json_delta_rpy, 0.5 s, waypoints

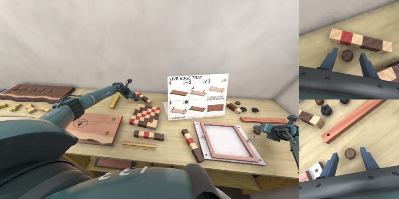R 661 -466 50, 65 -10 -75, -15 -99 0, 55. L 657 382 46, 60 -21 -77, -36 -93 -2, 55. Base. Camera 107 32 576, 70 28 -66, 38 -93 0

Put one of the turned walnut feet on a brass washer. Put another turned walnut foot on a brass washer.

{"right": {"position": {"x": 1.4, "y": -2.5, "z": -9.1}, "rotation": {"roll": -0.2, "pitch": -0.8, "yaw": -1.3}}, "left": {"position": {"x": -0.5, "y": 1.0, "z": -0.4}, "rotation": {"roll": 0.1, "pitch": 0.0, "yaw": 0.5}}, "base": {"forward": -0.1, "left": 0.2, "turn_left": 0.0}}
